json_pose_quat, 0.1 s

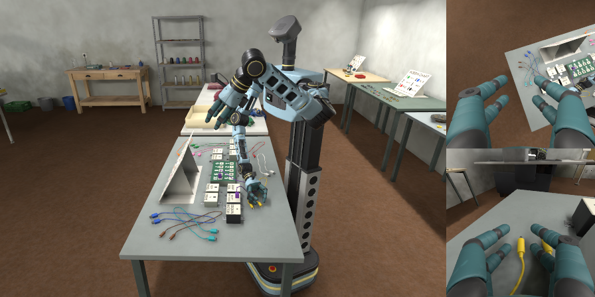R 262 139 35, 7 94 -34, 100 -7 0, 31, tips 19 -24 131, 19 24 131, -19 24 131, -19 -24 131. L 574 363 594, 39 -40 -83, -71 -70 0, 40, tips 19 28 131, 19 -28 131, -19 -28 131, -19 28 131. Base. Camera 871 1159 888, -34 -84 -43, -92 38 -2
{"right": {"position": [0.262, 0.139, 0.035], "rotation": [0.392, -0.601, -0.556, -0.420], "gripper": 0.031, "thumb": [0.019, -0.024, 0.131], "index": [0.019, 0.024, 0.131], "middle": [-0.019, 0.024, 0.131], "ring": [-0.019, -0.024, 0.131]}, "left": {"position": [0.574, 0.363, 0.594], "rotation": [0.113, 0.883, -0.368, 0.268], "gripper": 0.040, "thumb": [0.019, 0.028, 0.131], "index": [0.019, -0.028, 0.131], "middle": [-0.019, -0.028, 0.131], "ring": [-0.019, 0.028, 0.131]}, "base": [0.000, 0.000, 0.000]}

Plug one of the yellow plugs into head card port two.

{"right": {"position": [0.263, 0.139, 0.026], "rotation": [0.389, -0.602, -0.556, -0.420], "gripper": 0.032, "thumb": [0.019, -0.024, 0.132]}}
